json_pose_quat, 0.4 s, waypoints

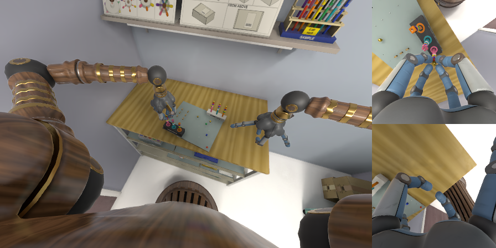R 494 -320 990, 0 0 -100, -98 22 0, 18, tips 0 -19 163, 146 0 157, 0 19 163, -146 0 158. L 532 223 998, 0 0 -100, -100 5 0, 16, tips 0 18 178, 18 0 178, 0 -18 179, -19 0 179. Base. Camera 105 13 1617, 53 11 -84, 19 -98 0
{"right": {"position": [0.494, -0.320, 0.990], "rotation": [0.001, -0.626, 0.780, 0.002], "gripper": 0.018, "thumb": [0.000, -0.019, 0.163], "index": [0.146, 0.000, 0.157], "middle": [0.000, 0.019, 0.163], "ring": [-0.146, 0.000, 0.158]}, "left": {"position": [0.532, 0.223, 0.998], "rotation": [0.002, 0.688, -0.726, 0.000], "gripper": 0.016, "thumb": [0.000, 0.018, 0.178], "index": [0.018, 0.000, 0.178], "middle": [0.000, -0.018, 0.179], "ring": [-0.019, 0.000, 0.179]}, "base": [0.000, 0.000, 0.000]}

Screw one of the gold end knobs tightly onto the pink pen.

{"right": {"rotation": [0.000, -0.626, 0.780, 0.002], "ring": [-0.145, 0.000, 0.158]}, "left": {"position": [0.532, 0.224, 0.997], "rotation": [-0.001, 0.906, -0.424, 0.003], "thumb": [0.000, 0.017, 0.178], "index": [0.018, 0.000, 0.179], "middle": [0.000, -0.017, 0.178]}}
